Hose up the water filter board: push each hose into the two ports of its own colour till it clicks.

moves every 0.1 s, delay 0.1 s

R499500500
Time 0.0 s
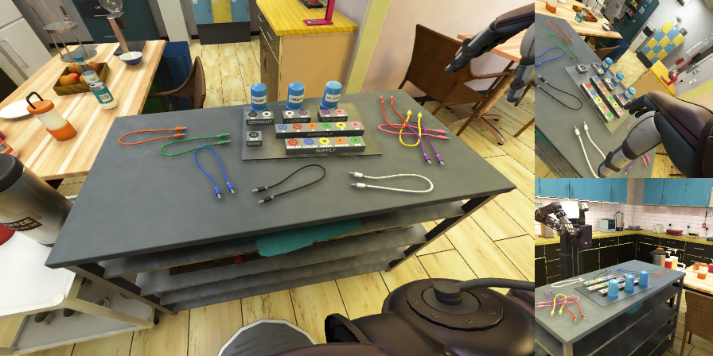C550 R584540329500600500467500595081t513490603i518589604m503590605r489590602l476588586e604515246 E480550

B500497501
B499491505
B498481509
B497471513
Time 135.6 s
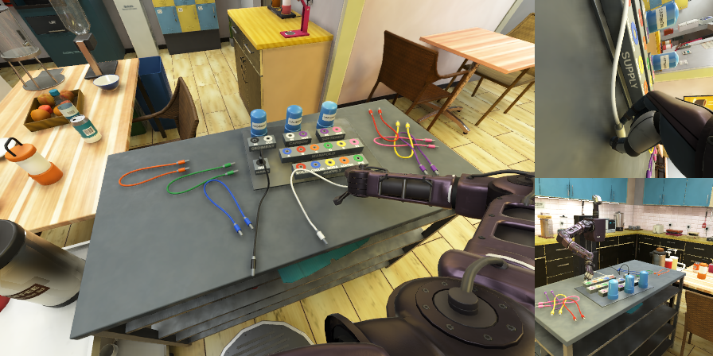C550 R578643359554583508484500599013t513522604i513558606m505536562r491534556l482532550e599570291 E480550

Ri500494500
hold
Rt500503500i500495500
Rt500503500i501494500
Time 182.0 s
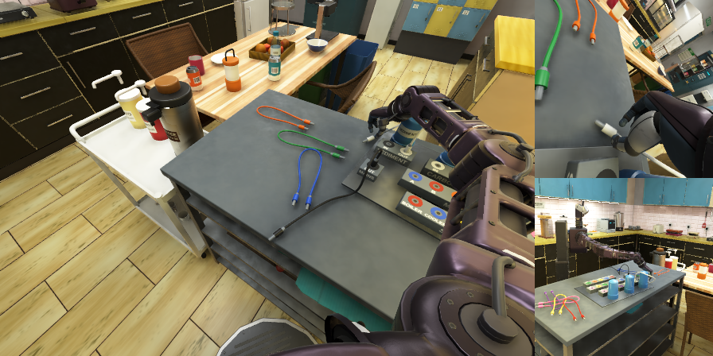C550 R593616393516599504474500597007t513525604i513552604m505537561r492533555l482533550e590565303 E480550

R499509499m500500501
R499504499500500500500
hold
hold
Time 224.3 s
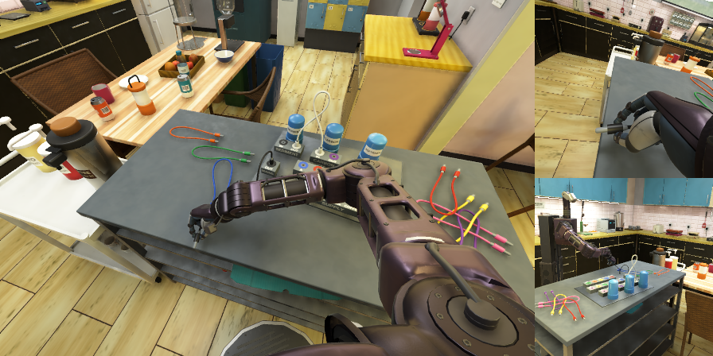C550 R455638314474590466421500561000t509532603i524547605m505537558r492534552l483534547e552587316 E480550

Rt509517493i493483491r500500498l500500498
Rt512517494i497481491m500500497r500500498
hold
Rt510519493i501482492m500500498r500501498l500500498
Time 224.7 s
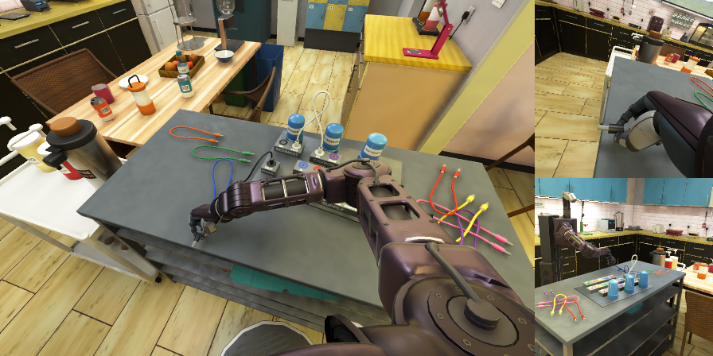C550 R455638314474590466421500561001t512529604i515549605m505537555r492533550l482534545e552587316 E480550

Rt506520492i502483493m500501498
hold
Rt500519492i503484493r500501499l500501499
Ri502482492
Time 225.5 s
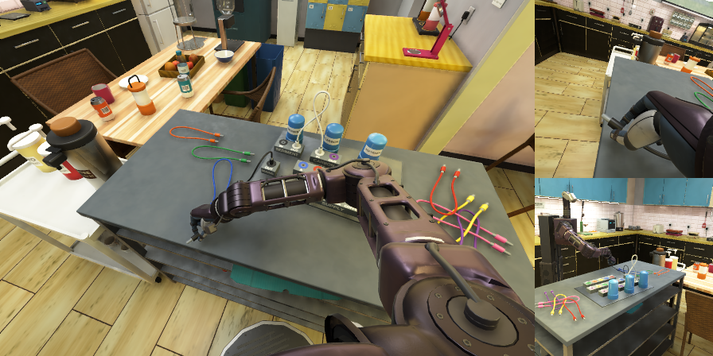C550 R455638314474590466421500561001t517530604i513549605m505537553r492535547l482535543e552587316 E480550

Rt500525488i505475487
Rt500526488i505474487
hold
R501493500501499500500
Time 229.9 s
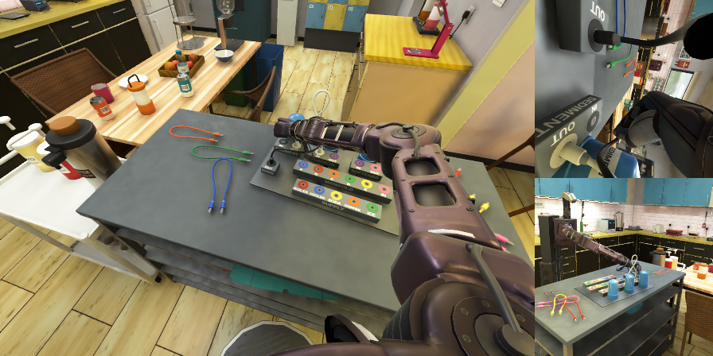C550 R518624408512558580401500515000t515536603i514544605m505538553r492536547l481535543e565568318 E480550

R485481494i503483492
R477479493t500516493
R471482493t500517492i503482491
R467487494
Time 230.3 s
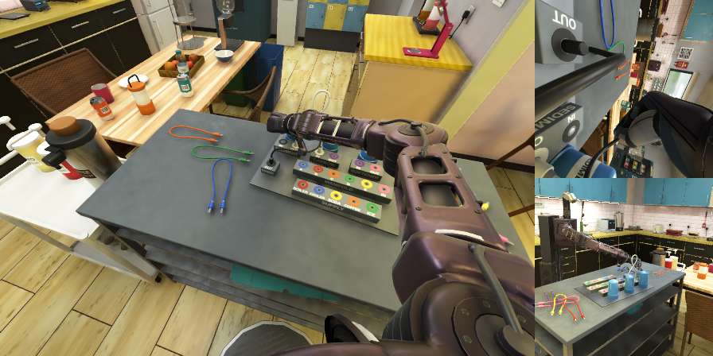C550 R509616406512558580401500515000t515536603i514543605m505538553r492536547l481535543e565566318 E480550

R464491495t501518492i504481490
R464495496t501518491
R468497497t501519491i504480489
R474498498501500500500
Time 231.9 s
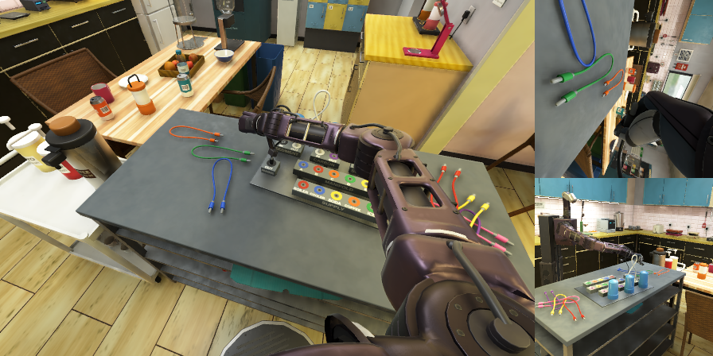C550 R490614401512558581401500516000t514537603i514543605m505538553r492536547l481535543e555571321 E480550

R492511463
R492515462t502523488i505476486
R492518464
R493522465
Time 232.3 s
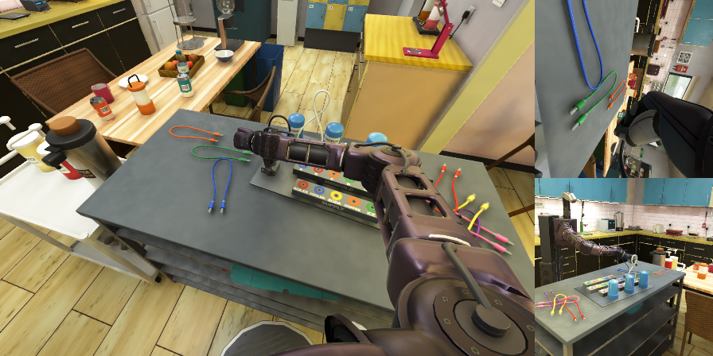C550 R486620386512558581401499516000t514537603i514543605m505538553r492536547l481535543e561579317 E480550

R494524467e504517490
R495527469
R496527472
R497524478
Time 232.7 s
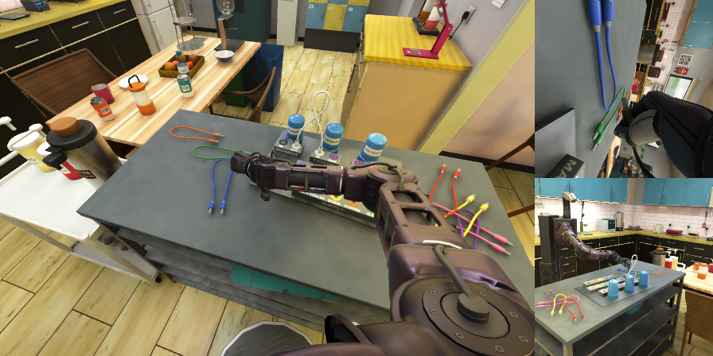C550 R484631373512558581401499516000t514537603i514543605m505538553r492536547l481535543e562587312 E480550

R498518484
R499509492
R499502497
hold
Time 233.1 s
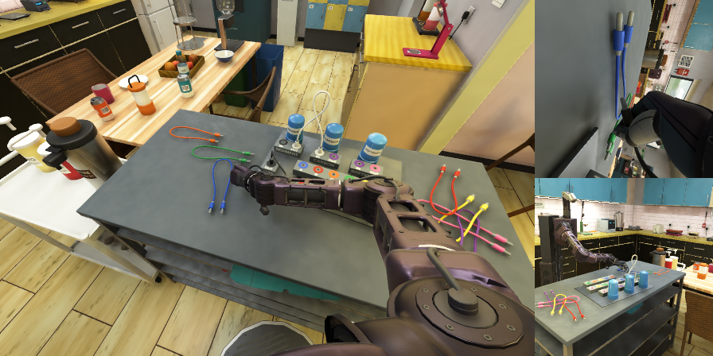C550 R484637368512558581401499516000t514537603i514543605m505538553r492536547l481535543e562593309 E480550

hold
Rt501514494i503484493
Rt500503499i500497499
Rt500498500i500502500
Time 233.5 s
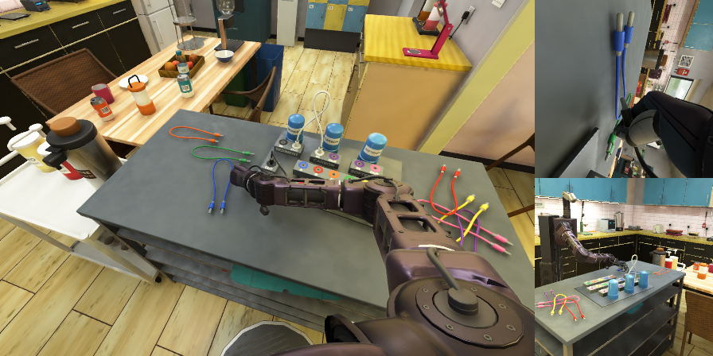C550 R484638367512558581401499516000t514537603i514544605m505538553r492536547l481535543e562593309 E480550

Rt500496500i500503500
Rt500492500i499507500m500500501r500499501l500500501
Rt499479501i499519500m500500502r500498503l500500502
Rt499480501i499519500m500499506r500499505l500499503
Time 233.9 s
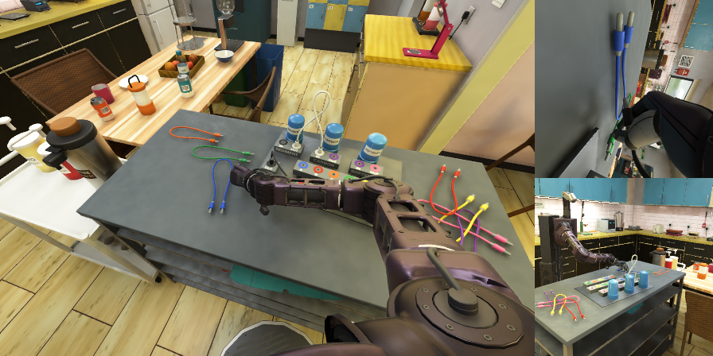C550 R484637368512558581401499516004t514528604i513552605m505538554r492535548l481535544e562593309 E480550

Rt498484500m500499504r500499504l501498505
Rm500499506
Rt499497500i500502500m500500505r500500502l500500502
Rr500500502l500500501
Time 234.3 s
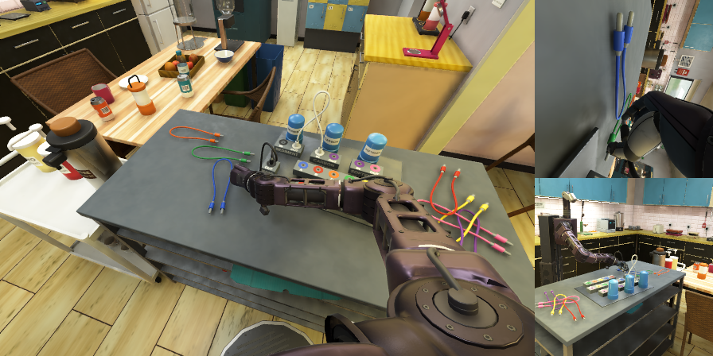C550 R484637368512558581401499516026t513512604i513566605m505536560r492534552l482533548e562593309 E480550

Rl500500501
R499496498t500504500i500498500r500500503l501499502
R499488495t501512499i501490499m500500499r500500501l501500500
R498480493t500504500i500497500m499500500r500500501l500500501
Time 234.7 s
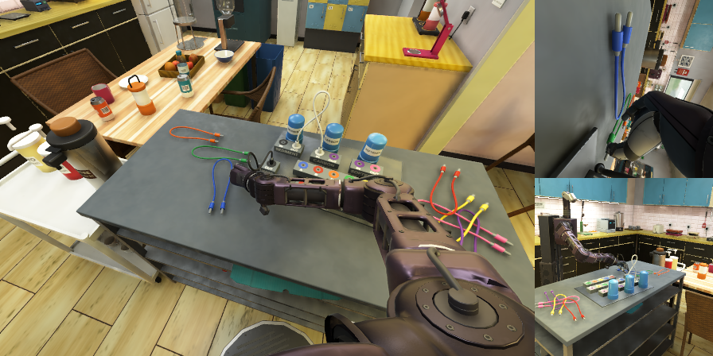C550 R483636367512558581401499516025t513514604i513565605m505537562r492534555l482533550e562593309 E480550

R499477492500500499500t501513498i501487498m500500498r500500499l500500499
R499477492t499496500i499503500m500500501r500500501l500500501
R498478492
R498478492i499507501
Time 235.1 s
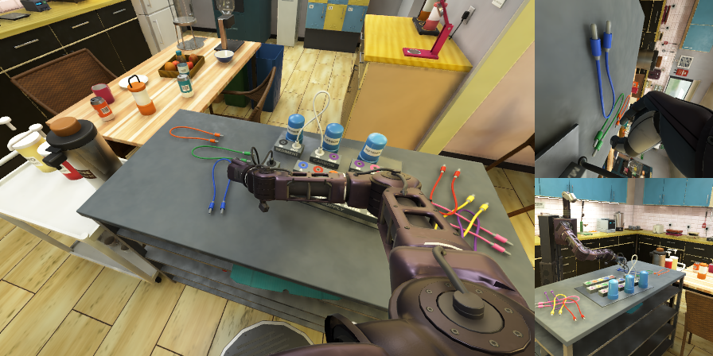C550 R483626364513558581401500515017t513519604i513560605m505536562r492534555l482533550e564588311 E480550

R499478492
R499480493
hold
R499497498
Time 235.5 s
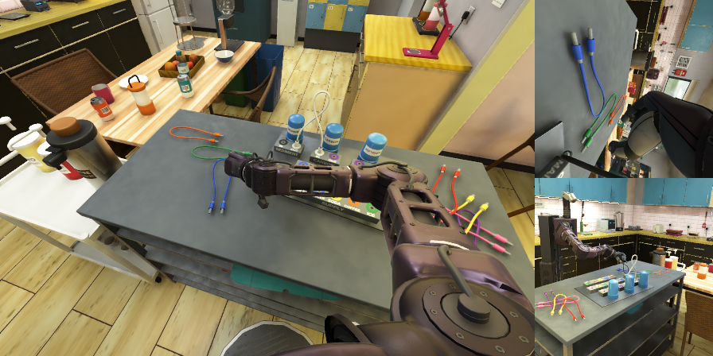C550 R483619361513558581401500515022t512516604i512563605m505537563r492534556l482533550e565586312 E480550

hold
hold
hold
hold
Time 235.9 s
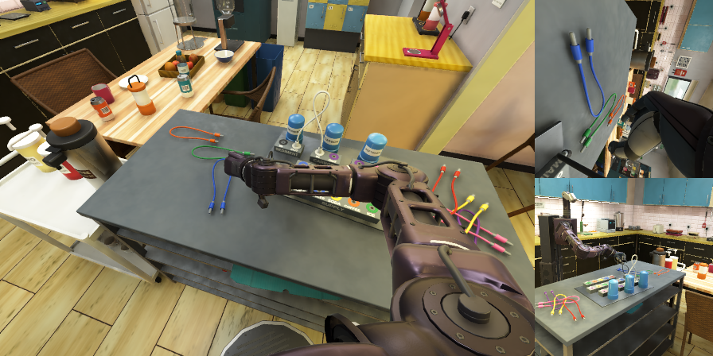C550 R483619361513558581401500515022t512516604i512563605m505537563r492534556l482533550e565586312 E480550

hold
R498487498496500501500t500504500i500496500
R498472496491500502500t501507499i501493499m500500499r500500499l500500499
R501460492486500502500t500503500i500496500m500500499r499500500e505467511
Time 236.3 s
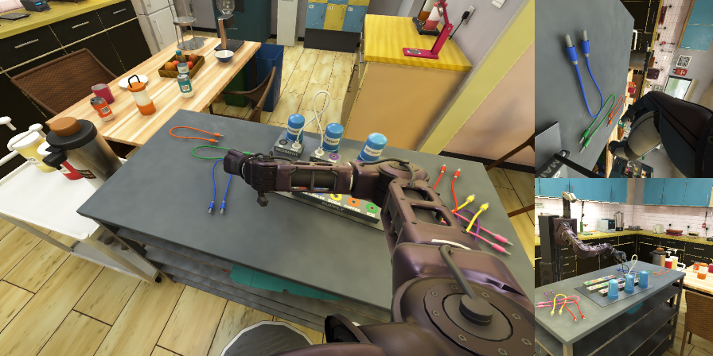C550 R482615361512561578401500515020t512517604i513562605m505537563r492534556l482533550e565584313 E480550

R505454488483500502500t501508499i501491499r500500499
R513454483482500502500t500498501i500501501m500500501r500500501
R521460478482499502500t501509499i501491498m500500499r500500499
R530471475482499502500t499497501i499504501m500500501r500500501l500500501
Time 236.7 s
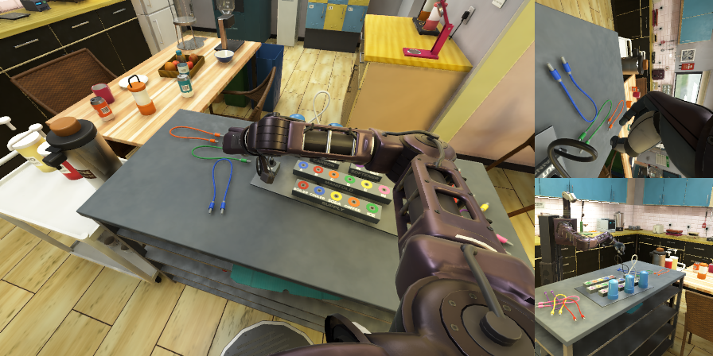C550 R486598355509578562401500515012t513522604i513556605m505536562r492534555l482533550e569570316 E480550

R537481474482500502500t500497500i499503500
R541490475482500503500
R543494476482500503500
R544497476481500502500
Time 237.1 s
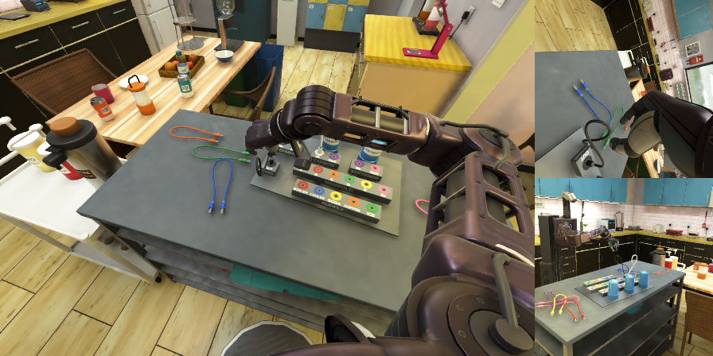C550 R501591344505592540401499514015t513520604i513558605m505536563r492534556l482533550e583562309 E480550

R544499476481500502500r500500499
R544500477482500502500
R544501478482500502500
R538502482484500502500
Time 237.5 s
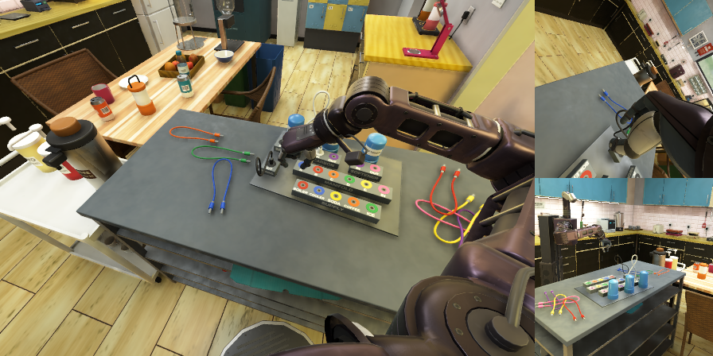C550 R522591332501599512401500514016t513519604i513559605m505536563r492534555l482533550e600557292 E480550

R529502486488500501500
R515501492493500500500
R505500497
hold
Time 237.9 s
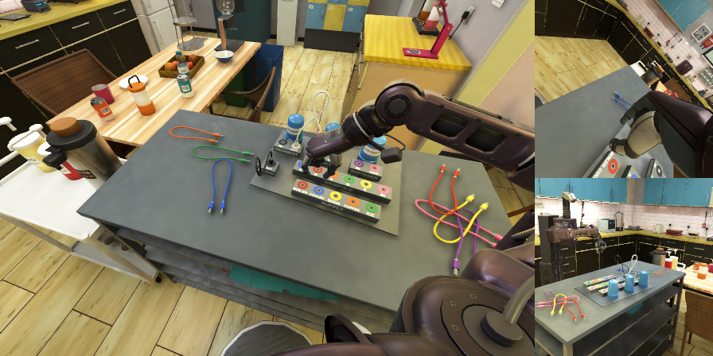C550 R530591327500600500401499514016t513519604i513559605m505536563r492534555l482533550e604555286 E480550

hold
hold
hold
R489499508503499500500
R478498517506498499500
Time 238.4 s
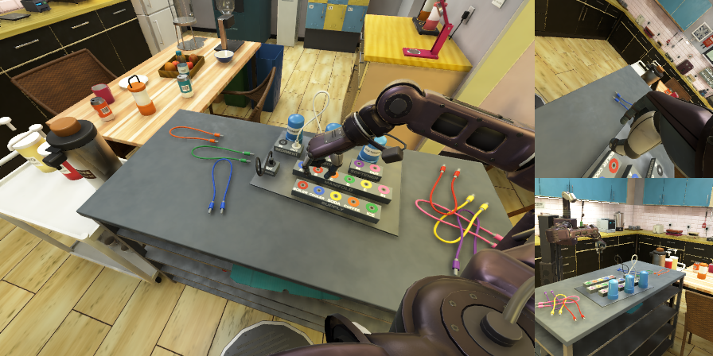C550 R530591328500600501401500514016t513519604i513559605m505536563r492534555l482533550e604555285 E480550

R468499525508498499500
R463500530510498499500e474507533
R461503532511497499500
R460504532512497499500
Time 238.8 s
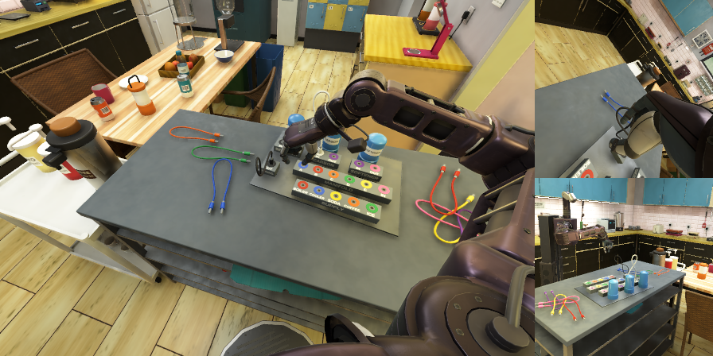C550 R517591339501599513401500510016t513519604i513559605m505536563r492534555l482533550e596558297 E480550

R460508531512498499500
R462510530512498499500
R468510525510498499500
R476509519508498500500
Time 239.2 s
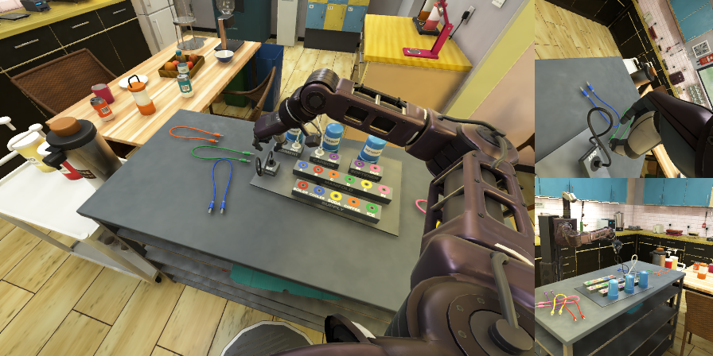C550 R500595355502595530400500506016t513519604i513559605m505536563r492534555l482533550e579563312 E480550

R487505510505499500500
hold
R499499499
hold
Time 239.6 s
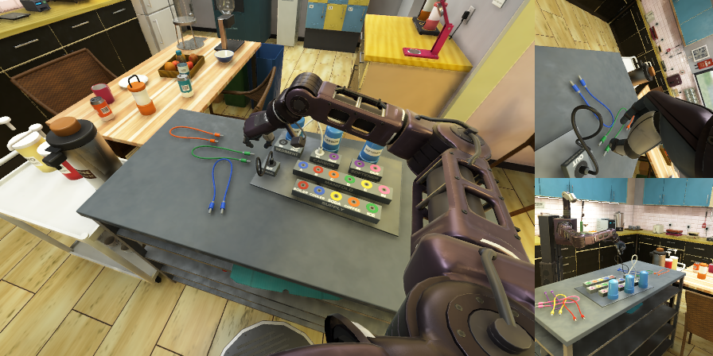C550 R497596358502594534400500505016t513519604i513559605m505536563r492534555l482533550e576564313 E480550

R499500498t500504500i500497500
R499503498t500506499i501494499m500500499l500500499
R500507497t500503500i500497500m500500499
R500510496t500508499i501492498
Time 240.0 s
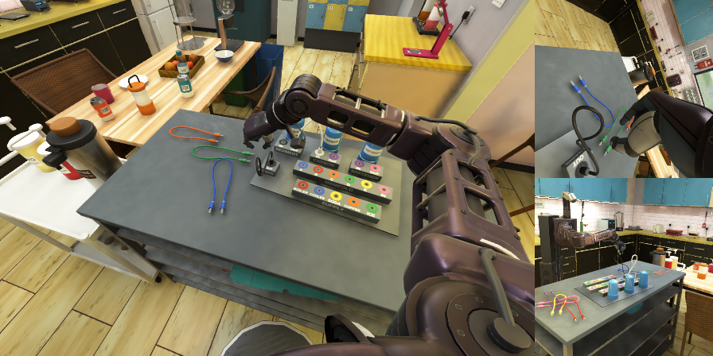C550 R496597358502594534400500505010t513523604i513555605m505536562r492534555l482533550e577564313 E480550

R500512495t500500501i500501501m500500501
R500513496t501507498i501492498m500500499r500500499
R500514497t500497501i499504501m500500501r500500501
R500512497r500500501
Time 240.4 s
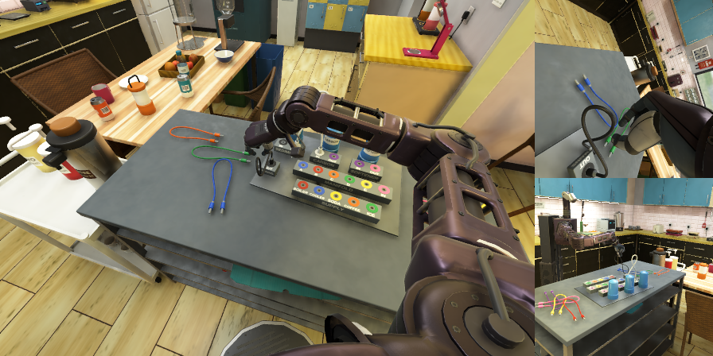C550 R497603356502594534400500505004t513527603i514551604m505536562r492534555l482533550e577567312 E480550

R500509498m500500501r500500501
hold
R499501499
Rt500499500
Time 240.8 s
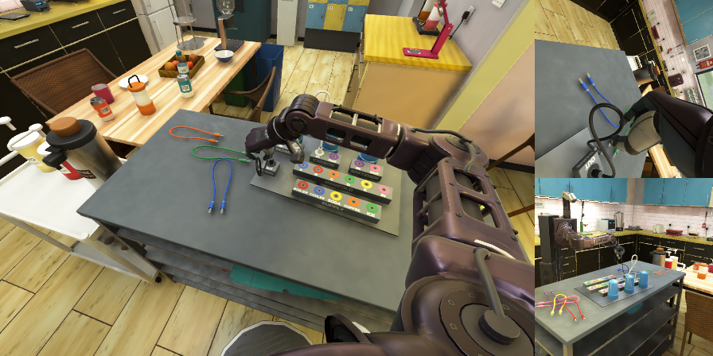C550 R497606356502594534400500505010t513523605i513555605m505536563r492534556l482533550e578568312 E480550

hold
Rt500506500i500496500
Rt500505500
Rt500505500i501495500
Rt500505500i501495500
Ri501495500
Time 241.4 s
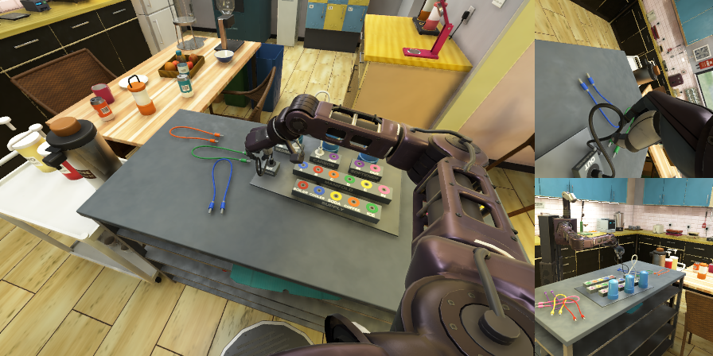C550 R497606356502594534400500505003t513528605i513551605m505536563r492534556l482533550e578568312 E480550

Rt500505500i500495500
Rt500505500i500495500
Rt500506500i501494500
Rt500508499i501493499
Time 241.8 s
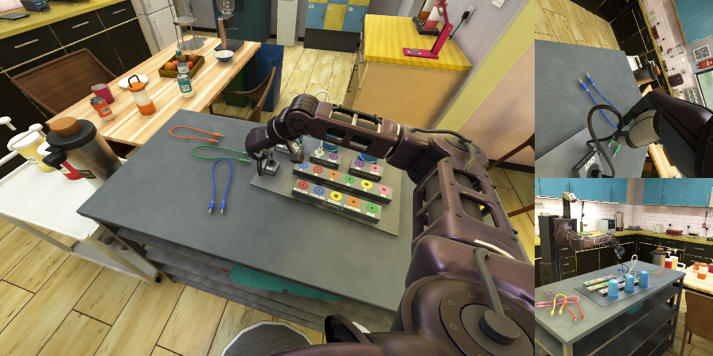C550 R497606356502594534400500505000t513531605i513548606m505536563r492534556l482533550e578568312 E480550

Rt500510499i501493498
hold
Rt501514496i502488496m500500498r500500499
Rt502520493i504479492m500500497r500500497l500500498
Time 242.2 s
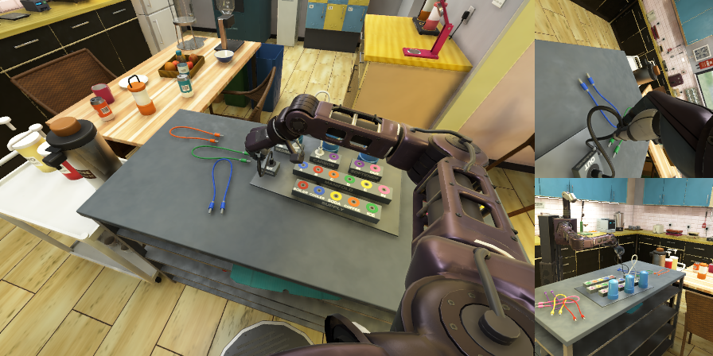C550 R497606356502594534400500505000t513533606i513548607m505536563r492534556l482533550e578568312 E480550

Rt502522492i504477491l501500498
Rm500500497
R499496499m500500497r500500498l501501498
R499492499r500500498
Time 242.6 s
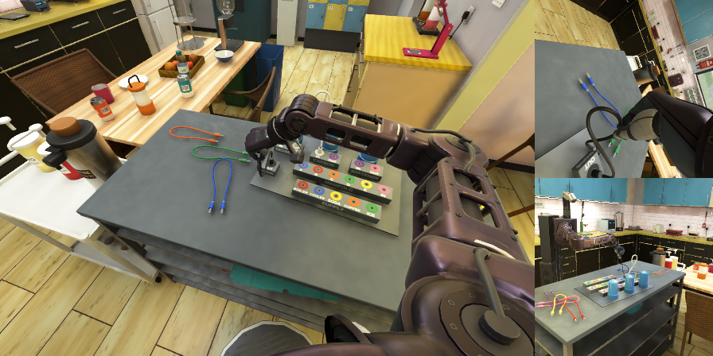C550 R497606356502594534400500505000t513533606i514548607m505537559r492534553l482533548e578568312 E480550

R499487499m500500497r500500498l500500498
R500484498r500500498l500500498e502489501
R500487499m500500497r500500498e501492501
Rr500500498l500500498e501497500
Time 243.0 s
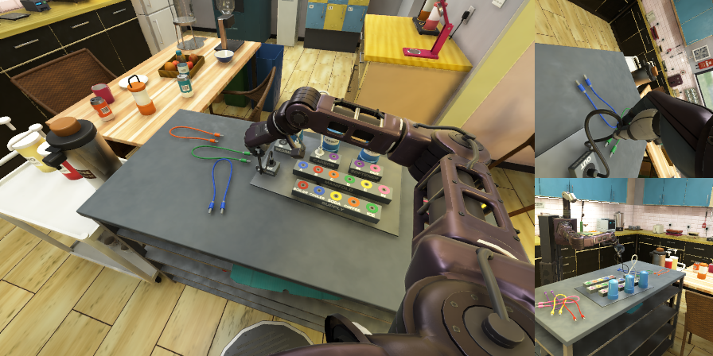C550 R497601356502594534400500505000t513533606i514548607m505537556r492534551l482534546e578566312 E480550

Rm500500498r500501498
R499500499m500501498l500501498
hold
R498498500r499501499
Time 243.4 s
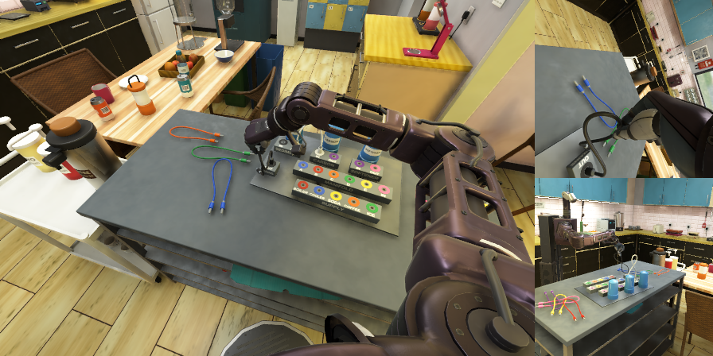C550 R497600356502594534400500505000t513533606i514548607m505537553r492534548l482534544e578565312 E480550

R497491505500501500500
R496484512500503500500
R496481520500504500500r500501499
R496483526500504500500
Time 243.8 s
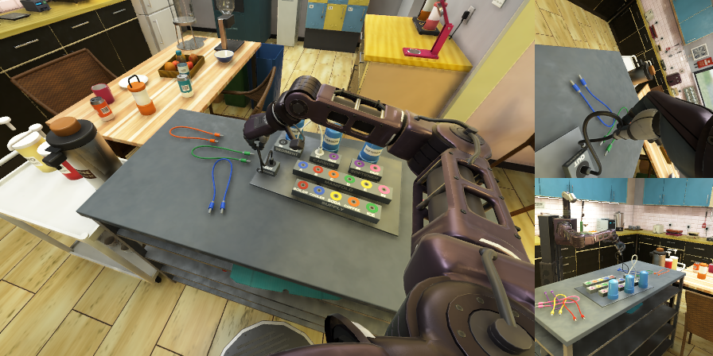C550 R496597359503594534400500507000t513533606i514548607m505538553r491535548l482535543e576564314 E480550

R498486531501505500500
R499489533501505500500
R500492534501505500500
R501496534501505500500
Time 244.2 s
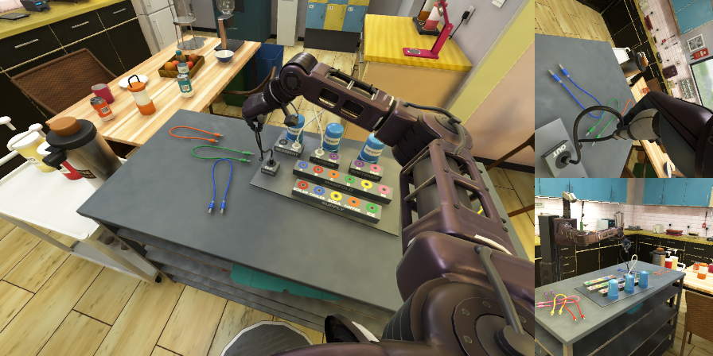C550 R496590374505594533401500515000t513533606i514548607m505538553r492536547l482535543e567561318 E480550

R502498535501505500500
R503499534501505500500
R503500534501505500500
R503501533501505500500
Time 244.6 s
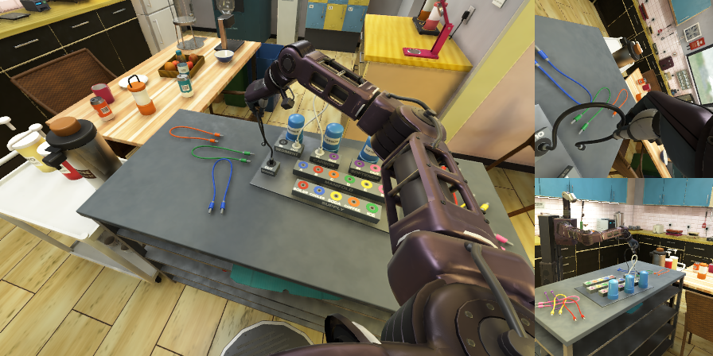C550 R497590387507594533402500521000t513533606i514548607m505538553r492536547l482535543e560560321 E480550

R502501527501504499500
R501501520501503499500
R501500510501502500500
hold
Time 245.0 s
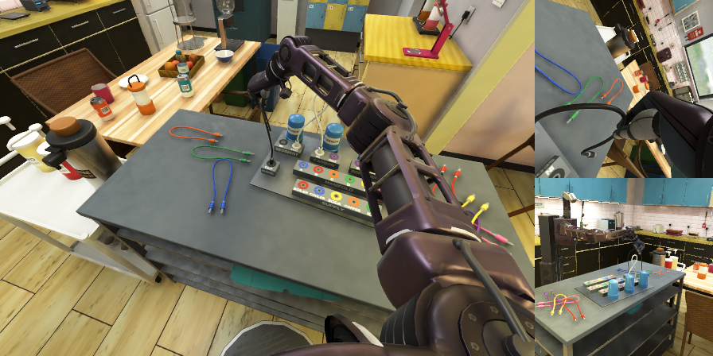C550 R499591399509594532404500527000t513533606i514548607m505538553r492536547l482535543e549559324 E480550

hold
hold
hold
hold
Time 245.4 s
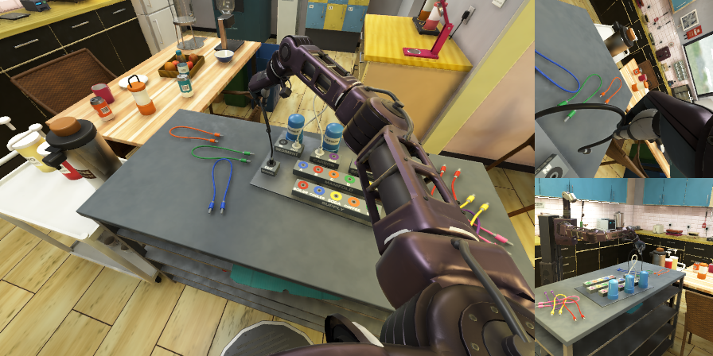C550 R499591400509594533404500527000t513533606i514548607m505538553r492536547l482535543e549559324 E480550

R498499498
hold
hold
hold
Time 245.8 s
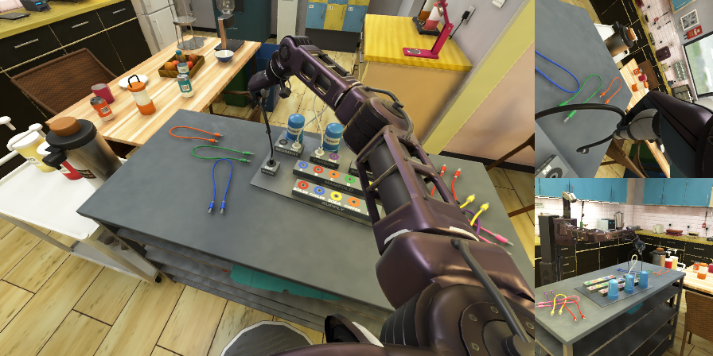C550 R499591400509594533404500527000t513533606i514548607m505538553r492536547l482535543e549559324 E480550

hold
hold
R496501495
R492504491
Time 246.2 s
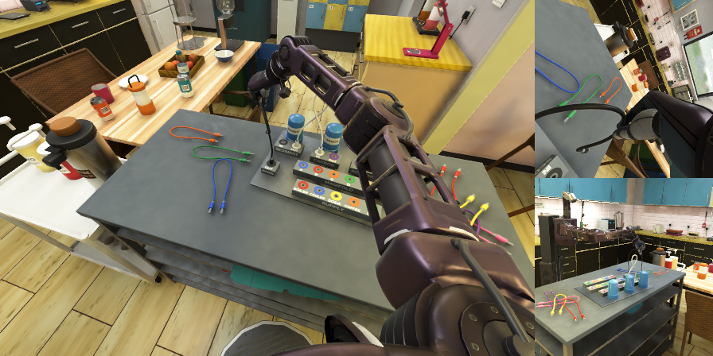C550 R499591400509594533404500527000t513533606i514548607m505538553r492536547l482535543e549559324 E480550

R489508488
R489512487e507503499
R490515489e505505499
R492516491
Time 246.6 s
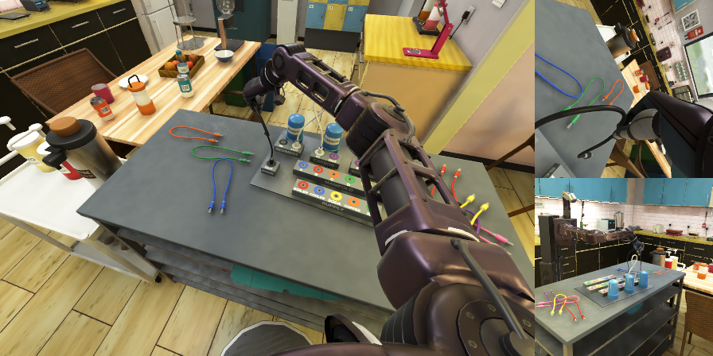C550 R495594396509594533404500527000t513533606i514548607m505538553r492536547l482535543e551560323 E480550

R494515493
R496513495t501522492
R498507498t501514496i502486495m500500502r500500501l500500501
Rt500498498i500500498m500500505r500499505l500499503
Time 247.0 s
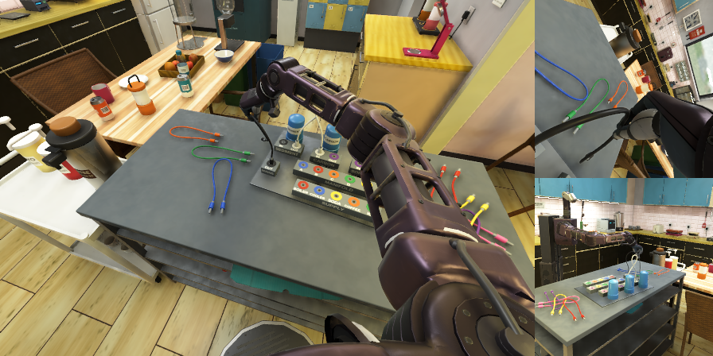C550 R492600393509594533404500527000t513533606i514547607m505538553r492536547l482535543e552564323 E480550

Rt500488499i499510499m500499509l501498506
R500499498t500485498i499512498r500498507l500499504
Rt499485498i499512499
Rt499493499i499505500m500500502l500500501
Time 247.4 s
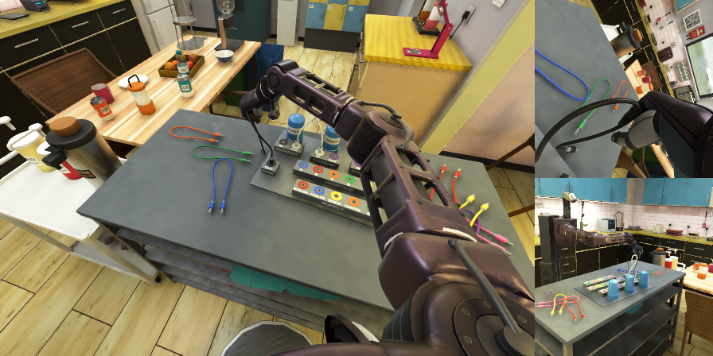C550 R492601393509594533404500527011t513523605i513557605m505536561r492534553l482533548e552564323 E480550

Rt500498500l500500501
R499498498
R499490496t500501500i500499500l500500501
R499482493t500501500
